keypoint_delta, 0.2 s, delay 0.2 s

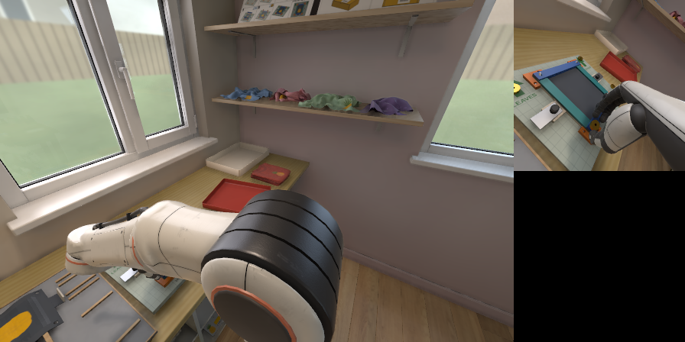R -305 582 406, -1 100 0, 30 0 96, 29, tips 21 41 176, 34 92 177, 9 92 177, -14 57 94, -30 55 84. Base. Camera 1452, 0 49 87, 100 0 0

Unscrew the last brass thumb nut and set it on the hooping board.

R498502501479501528532501469t500500500i500500500m499500500r500500499l500500500 B500500500
